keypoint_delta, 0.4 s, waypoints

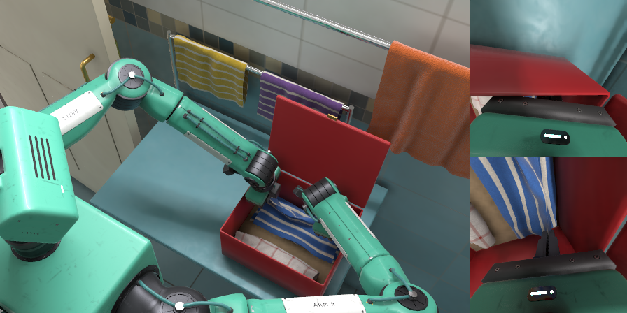R 258 1264 639, 34 94 5, 49 -22 85, 2. L 67 1265 746, 11 98 19, 49 -22 84, 2. Base. Camera 1328, -1 82 57, 100 1 0

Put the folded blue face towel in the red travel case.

R500500500488505480512495520 L500500500513495521489505479 B500500500
